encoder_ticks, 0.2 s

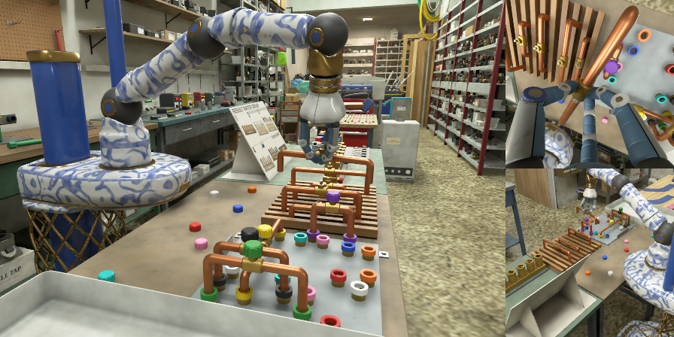R joints 3 55 -30 49 36 90 76, 638 -100 172, -5 24 -97, -22 -95 -23, 11, tips 0 -30 146, 4 2 146, -6 2 145. Torso joints 591. Base. Camera 734 -857 338, -30 92 -24, 95 31 -1
2084,2670,1710,2608,2453,3067,2914,11,0,-30,146,4,2,146,-6,2,145,591,0,0,2048

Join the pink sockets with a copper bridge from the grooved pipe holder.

2097,2659,1696,2632,2472,3045,2986,21,0,-10,137,-21,-12,125,18,-10,126,591,0,0,2048
